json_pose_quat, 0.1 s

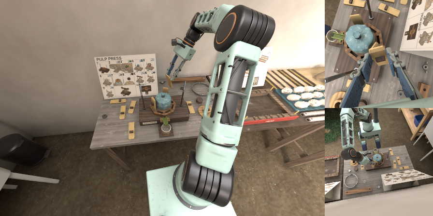R 575 -43 244, -10 46 -88, 91 40 10, 35. Base. Camera -5 120 669, 62 -12 -78, -19 -98 0
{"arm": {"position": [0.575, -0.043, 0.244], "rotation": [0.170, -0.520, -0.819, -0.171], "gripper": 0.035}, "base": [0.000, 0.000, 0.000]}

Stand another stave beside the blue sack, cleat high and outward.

{"arm": {"position": [0.542, -0.065, 0.235], "rotation": [0.268, -0.535, -0.774, -0.208], "gripper": 0.027}}
